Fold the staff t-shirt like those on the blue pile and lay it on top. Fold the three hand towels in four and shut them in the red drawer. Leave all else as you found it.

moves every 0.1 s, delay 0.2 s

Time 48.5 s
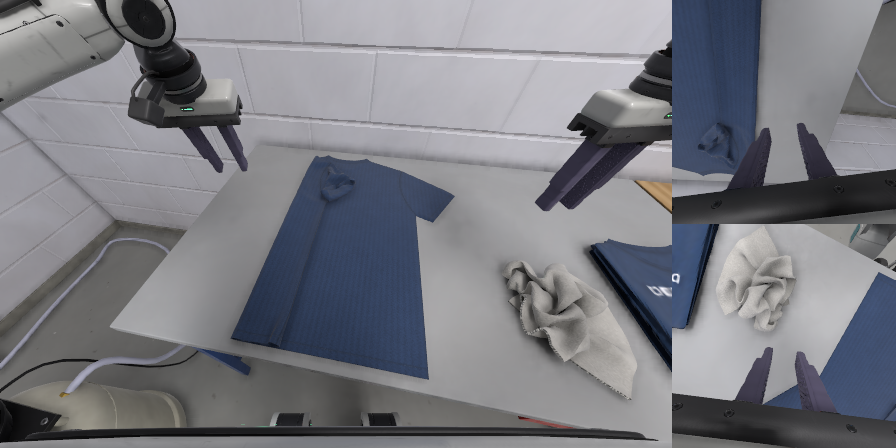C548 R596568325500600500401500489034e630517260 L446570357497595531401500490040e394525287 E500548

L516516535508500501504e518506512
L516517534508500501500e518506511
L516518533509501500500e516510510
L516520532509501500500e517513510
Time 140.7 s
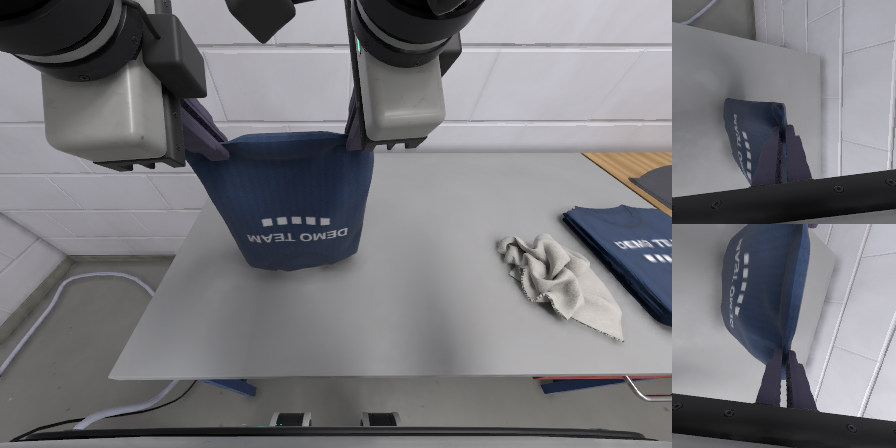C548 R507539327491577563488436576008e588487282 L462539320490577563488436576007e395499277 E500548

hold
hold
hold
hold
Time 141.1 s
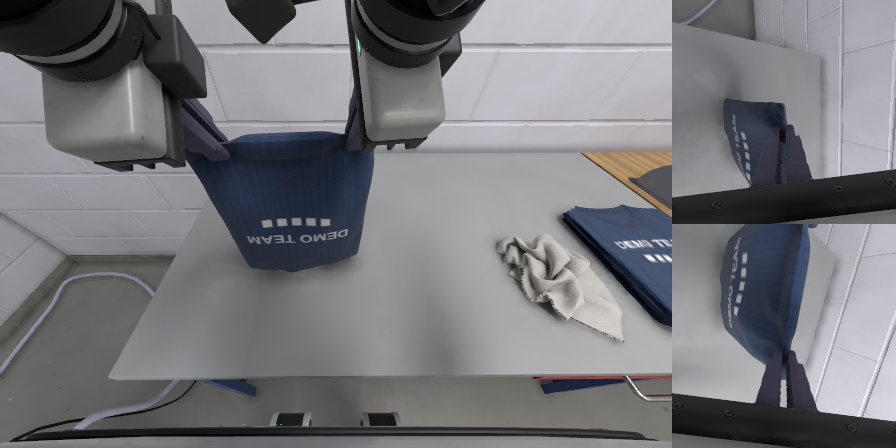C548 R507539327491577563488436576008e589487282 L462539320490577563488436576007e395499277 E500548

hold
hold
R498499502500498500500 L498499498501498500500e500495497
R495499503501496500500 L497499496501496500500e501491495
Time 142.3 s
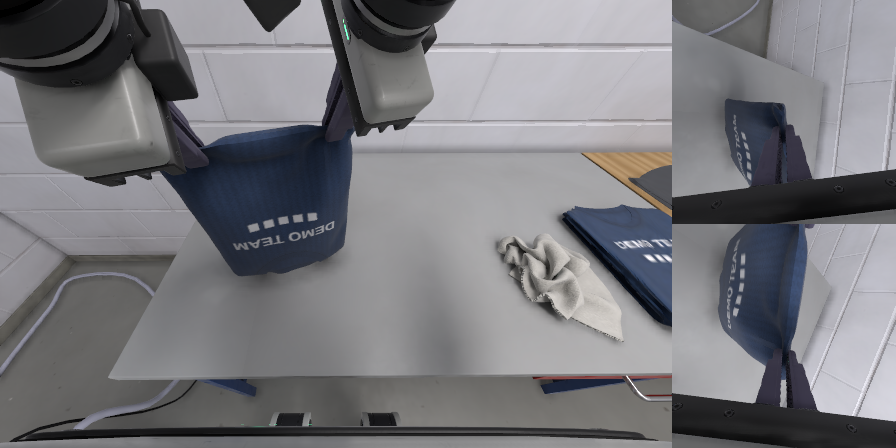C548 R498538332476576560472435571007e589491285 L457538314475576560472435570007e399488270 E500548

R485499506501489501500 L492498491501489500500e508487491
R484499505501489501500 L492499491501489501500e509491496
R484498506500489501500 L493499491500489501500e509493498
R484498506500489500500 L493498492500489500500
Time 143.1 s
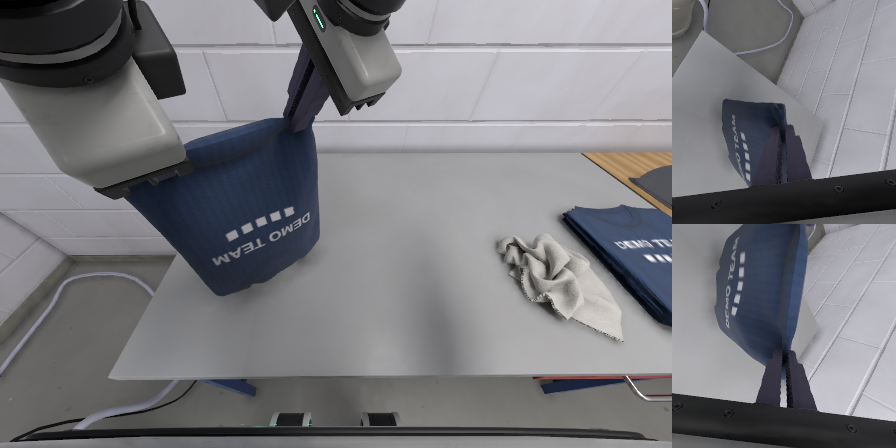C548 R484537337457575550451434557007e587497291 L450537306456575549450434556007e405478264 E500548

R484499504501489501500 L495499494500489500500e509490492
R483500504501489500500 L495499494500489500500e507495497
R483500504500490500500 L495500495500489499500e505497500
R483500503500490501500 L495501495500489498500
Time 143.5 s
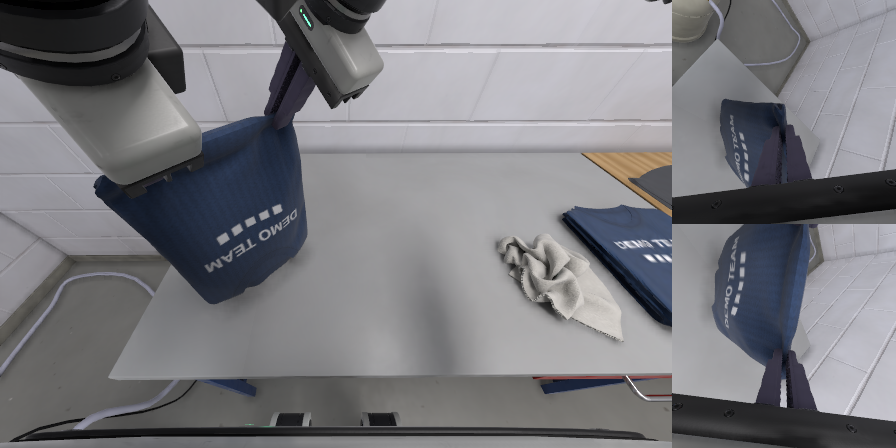C548 R476537339448575541441433546007e583502295 L448536303447575541441433546007e411474261 E500548

R483500503501489502500 L495501494499489498500
R482500503501489502500 L496501494499489499500
R482501502500489501500 L497501495499489499500
R482501502501489501500 L497501495500489498500
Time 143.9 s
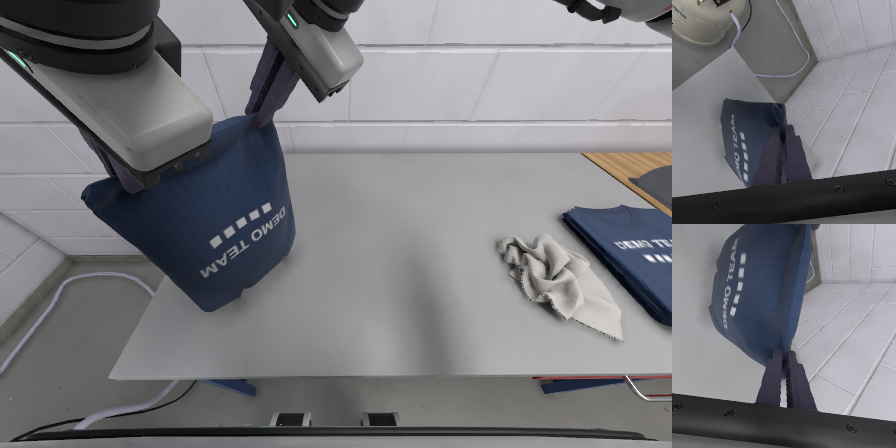C548 R468537340440574532436432536007e578506298 L446537301443576531433435536007e412473262 E500548

R482501502501490501500 L496501495500490498500
R482501502500490501500 L496500495499490498500
R482501501500489501500 L497501495499489498500
R481501501501489501500 L497502496500489499500
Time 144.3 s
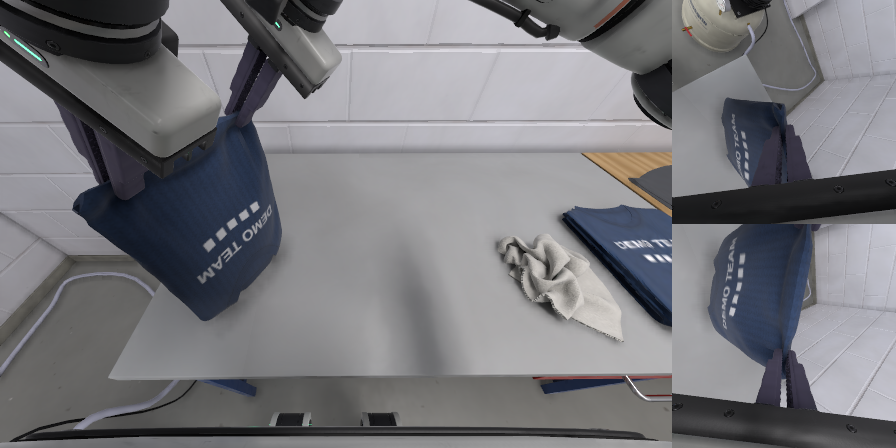C548 R461537341436573523432432526007e573510301 L445537299441578522427437526007e413473262 E500548

R481501501501490502500 L498501496500489499500
R481501500501490502500 L498501496499489498500
R481502500501490501500 L498502497499489498500e501499499
R481502500501490501500 L498502497500490498500
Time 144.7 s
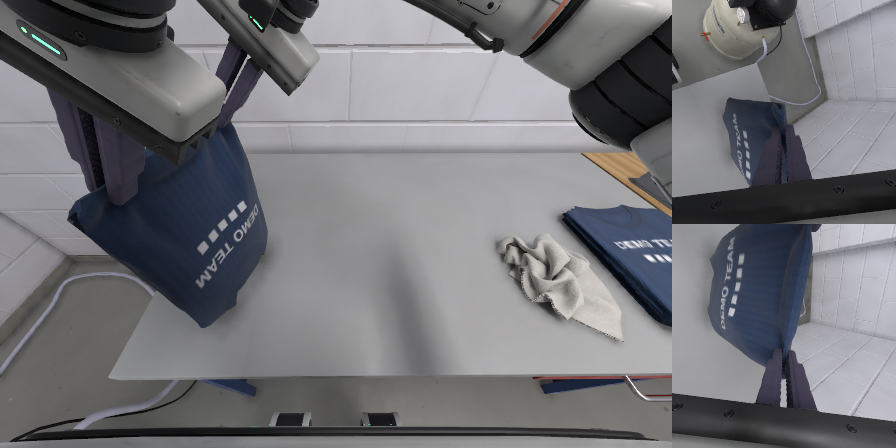C548 R452538341431572511430430513007e562515303 L443538297441580510421440512007e414473264 E500548

R484502500500491501500 L499501497500491498500
R486501501500492501500 L499501498500492499500
R489501500501494500500 L499501499499494499500
R492501500501496500500 L500501499499496499500
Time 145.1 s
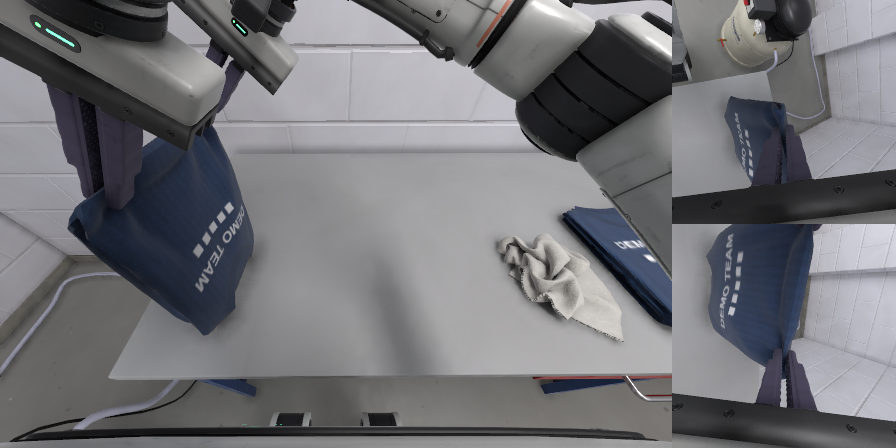C548 R445539341430571502429429503007e555517303 L443538296442581502419442502007e414473263 E500548

L500500499500498500500
R499500500
hold
hold
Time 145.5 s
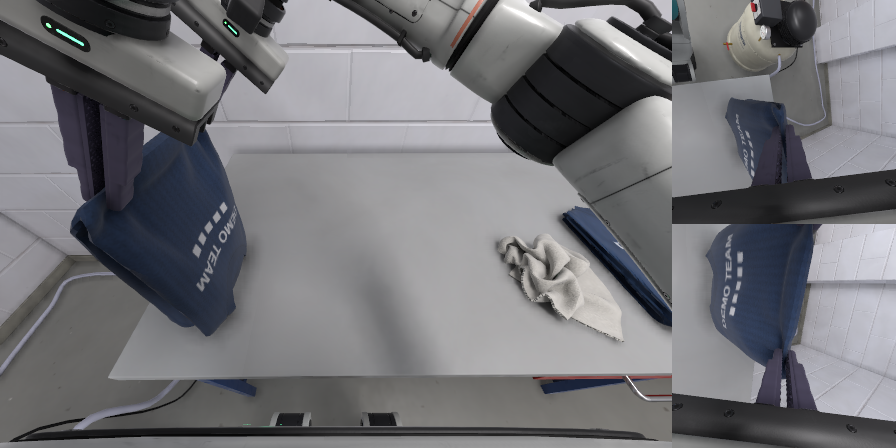C548 R442539341429571499429429499007e549517303 L443539295442582499418442499007e414473264 E500548

hold
hold
R500499501
hold
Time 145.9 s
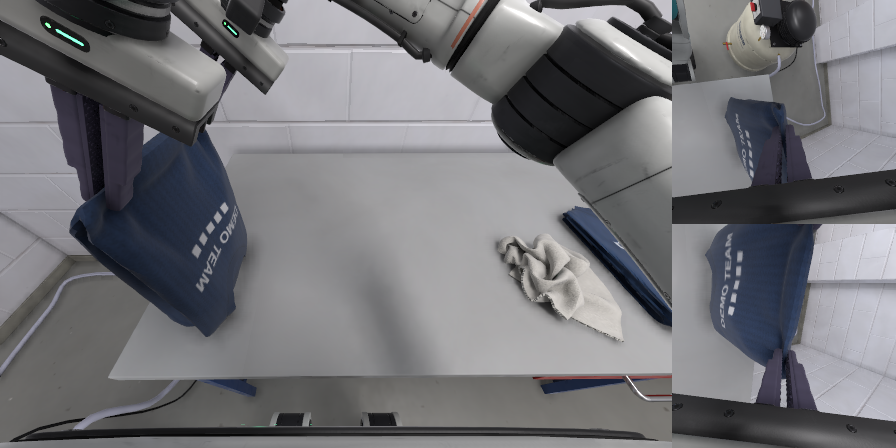C548 R442539341429571499429429499007e549517303 L443539295442582499418442499007e414473264 E500548

hold
hold
hold
hold
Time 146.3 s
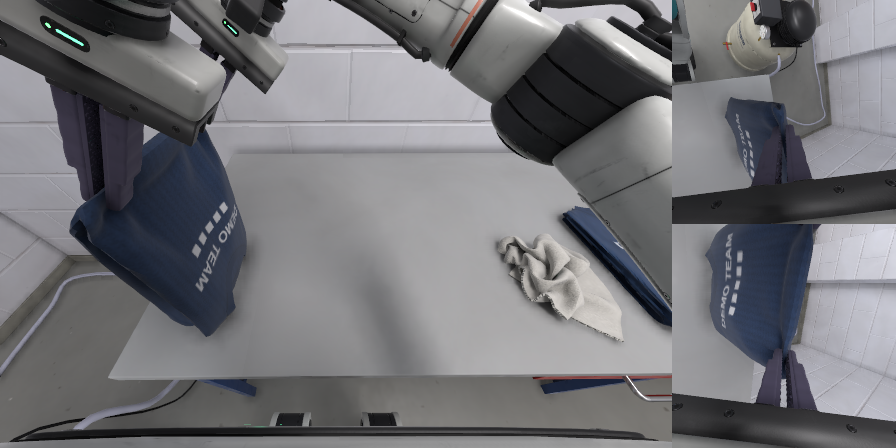C548 R442539341429571499429429499007e549517303 L443539295442582499418442499007e414473264 E500548

hold
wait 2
R505502500 L505502500500499499500
R511504500 L511504500500499498500
R517506501 L517506500500500497500
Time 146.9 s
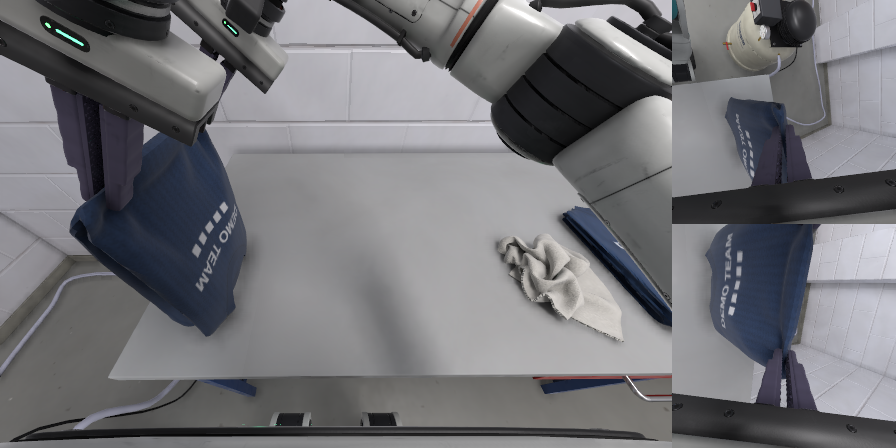C548 R442539341429571499429429499007e549517303 L443539295442582499418442499007e414473264 E500548

R520508501 L520508500500500497500
R523510500 L523511500500500496500
R526512500 L525513500500500495500
R526514500 L526514500500500494500e512500506
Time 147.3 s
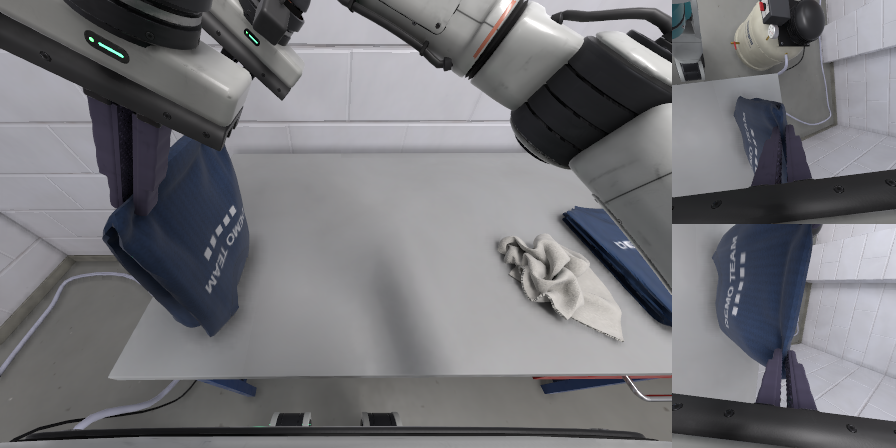C548 R449542341429571500429429499007e556520304 L449541296445584499416445498007e418473266 E500548

R525515500 L525515500500500493500e511500506
R525517500 L524516500500499493500
R525518500 L524517500500500493500
R524519500 L524519500500500493500
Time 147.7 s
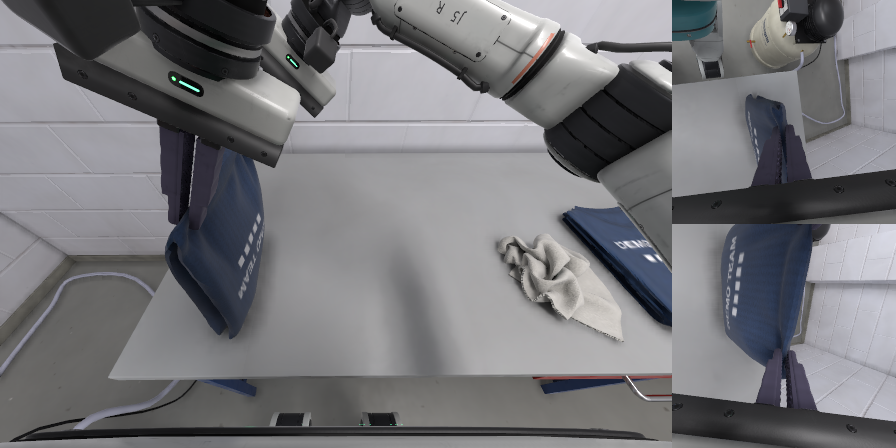C548 R460548341429571500429429499007e569524305 L460548296453588499412453498007e423474270 E500548

R523519500e521509497 L523519500500500493500
R523519500e521509496 L523519500500500494500
R523519499e521511495 L523519500501500494500
R523519500 L523520500500500493500
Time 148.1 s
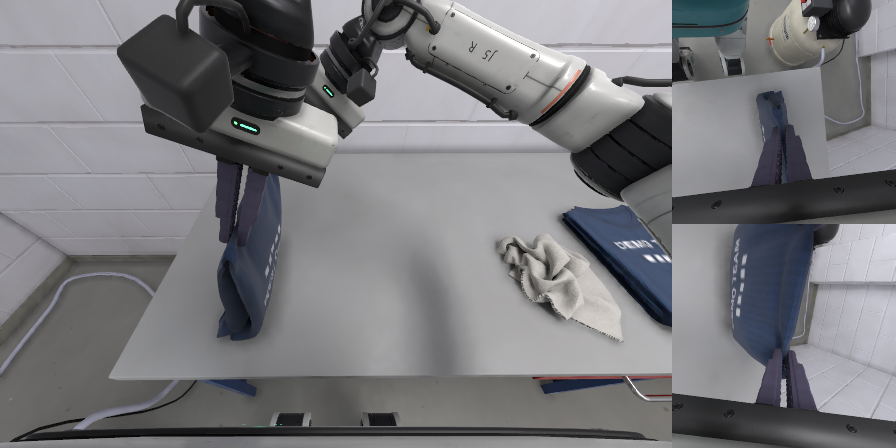C548 R471556342429571500429429499007e580530304 L471556296461592499408461498007e427476274 E500548

R522520500 L523519500500500493500
R522520500499500499500 L522519500500500494500e510504508
R523520500499500498500 L522520500500500494500e511504508
R523520500 L522521500500500494500
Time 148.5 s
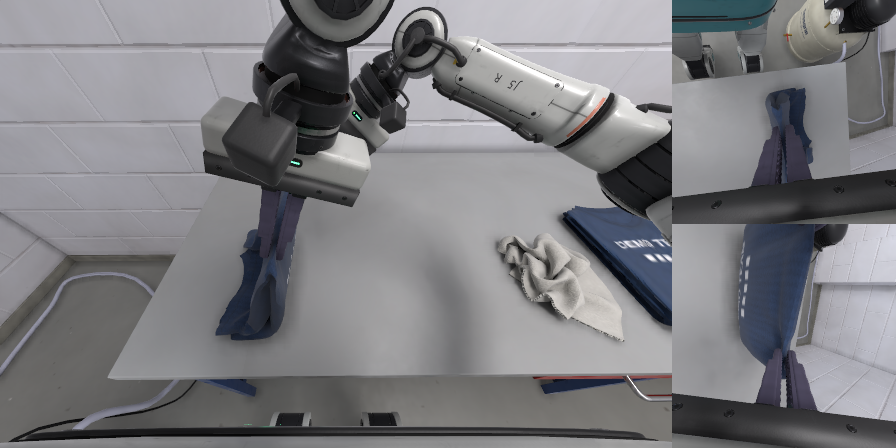C548 R482566342429571500429429499007e591536301 L482565296471596499404471498007e433479279 E500548

R522521500500499499500 L522521500500500494500
R521521500500499498500 L522521500500500494500
R521521500500500498500 L522521500500500494500
R522521500 L521521500500500494500
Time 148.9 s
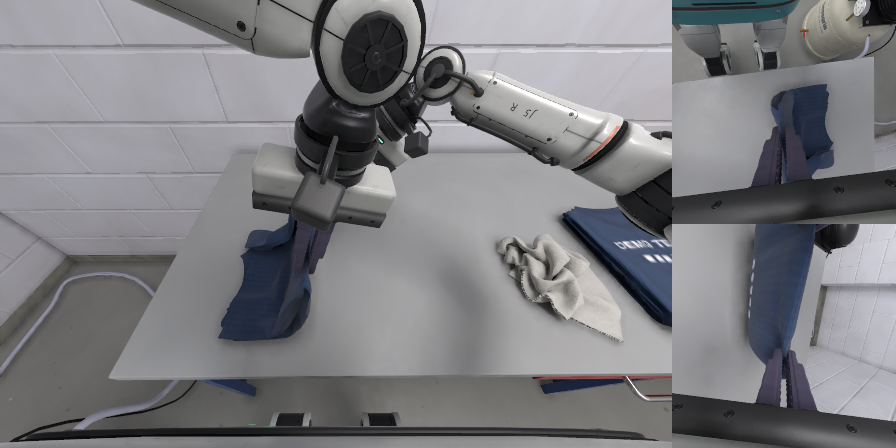C548 R491574342431572499428431499007e596540298 L491574296478597499403478498007e437482283 E500548

R522521500500500499500 L521521500500500495500
R522521500500500498500 L522521500501500495500e513508506
R522521500 L522521500501500494500e513508505
R522521500500500499500 L521520500500500495500e514510506
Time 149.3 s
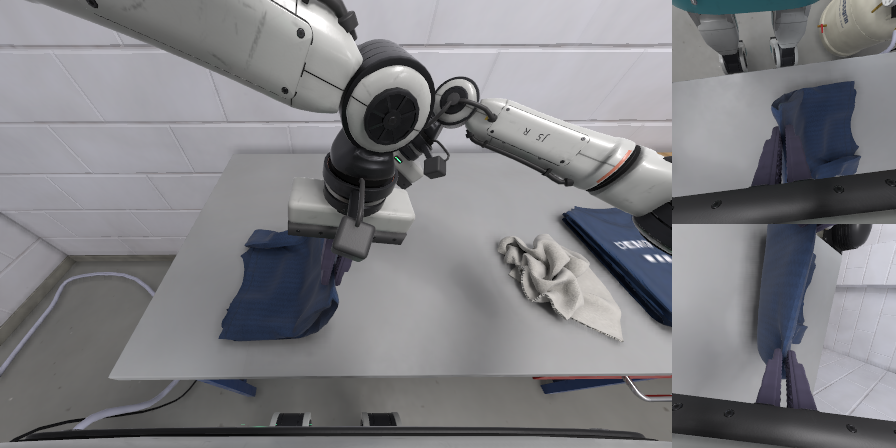C548 R500583342432573499427432500007e603544294 L500583296485599499401485498007e442487287 E500548

R521521500500500499500 L522520501500500496500e516511507
R521521500500500498500 L522521500500500497500e518512507
R522521500 L522521500500500497500e518513506
R522521500 L521521500500500497500e518513505
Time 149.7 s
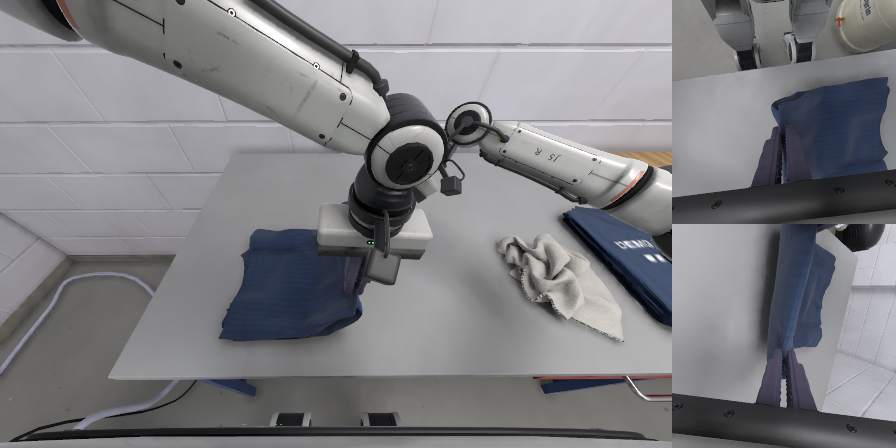C548 R510592342433574499426433500007e608548290 L510592297492600500400492498007e449491290 E500548

R522521500500500499500 L522521500500500497500
R521521500 L522521500501500497500
R521522500500500498500 L521521500501500497500
R521522500 L521521500500500497500
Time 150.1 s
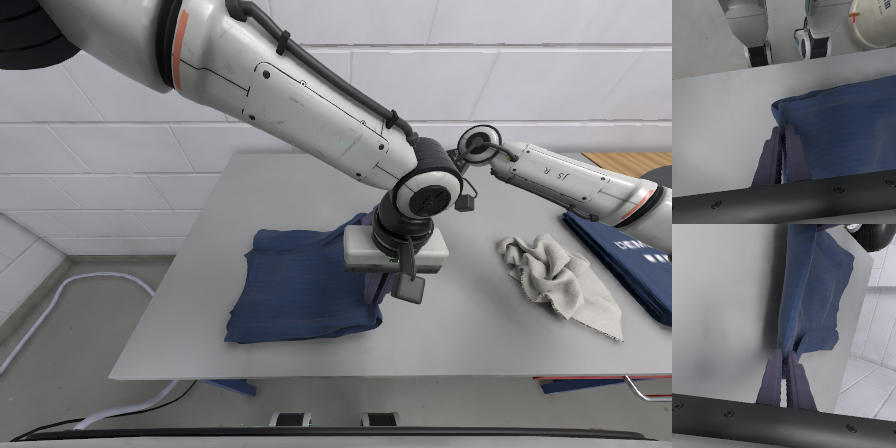C548 R519602342434576499424434499007e613551285 L519602297495600499400495498007e457497292 E500548

R520522500 L520521501500500497500e511524508
R517519500 L517519500e507529510
R514516500 L514517500e506526508
R511512500 L511513501e505519505
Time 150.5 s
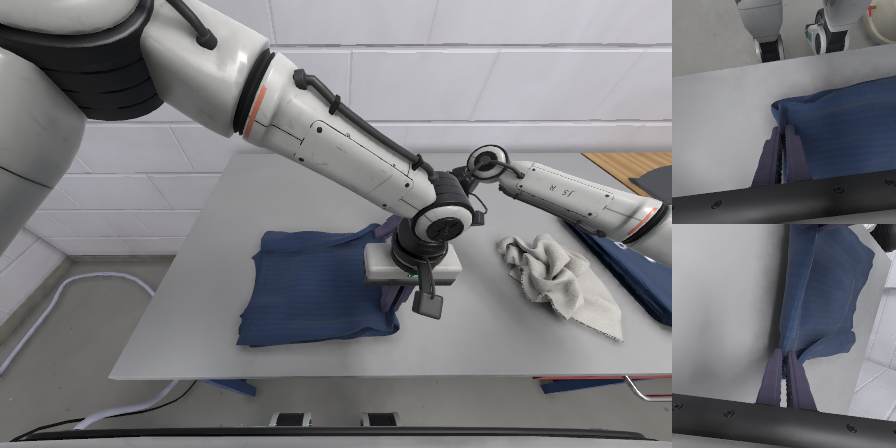C548 R528611342436576499424436499007e616554282 L528612297499600500400499498007e465506295 E500548

R507509500 L508509500e504514503
R504505500 Le501508502
L501501500
hold
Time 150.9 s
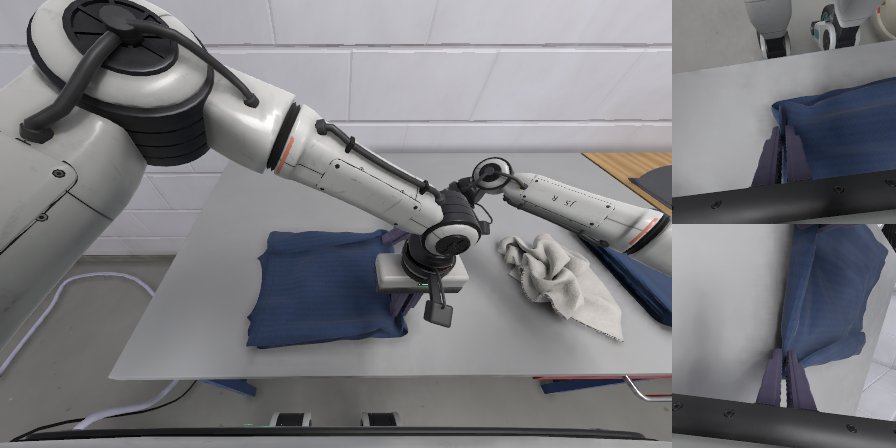C548 R533617342436576499424436499007e617556280 L533617297499600500400499498007e467515297 E500548

hold
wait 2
R503500500500500500506 L504500500500500500507
R506499500 L507500500e502510502
Le496518506
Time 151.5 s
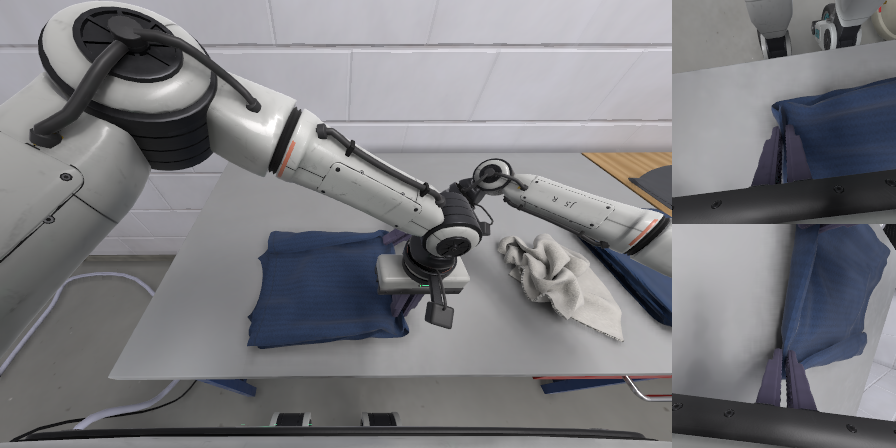C548 R534618342436577499423436499007e617556280 L534618297500600500400500498007e467516298 E500548

R502500500 Le490525509
Le489529509
L500500500e488533508
Le492532505
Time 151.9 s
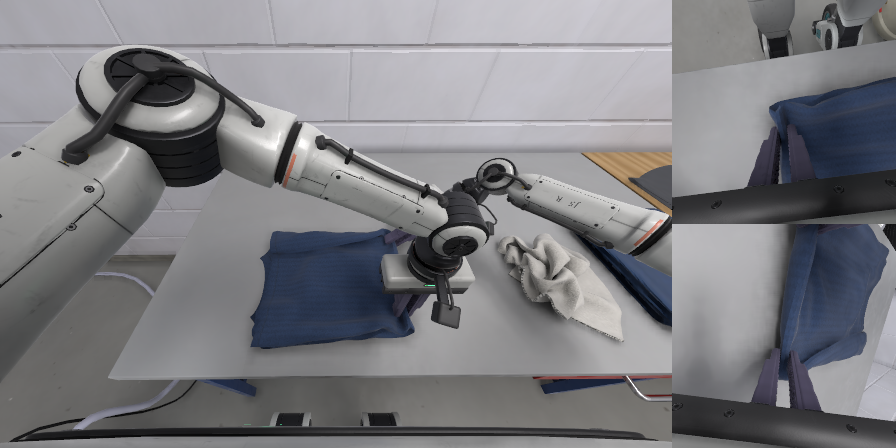C548 R535617342436577499423436500013e618556279 L535617297499600500400499498014e466523300 E500548

Re500499502 Le493533502
R501499500500500500509 L501500500500500500509e494530501
R504497501 L504499500e500517499
R506499500500500499514 L506498500501500500504e507504498
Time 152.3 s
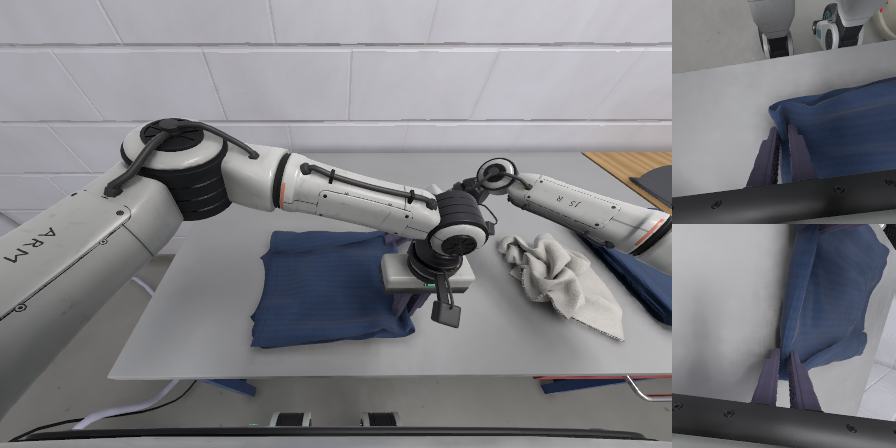C548 R535617342436577499423436499013e618555279 L535617297500600499400500498022e461540302 E500548

R507497500500500498500 L507497500
R507495500500500498505 L507496500500500500505
R506495500500500498500 L507495500
R505496500 L506495500
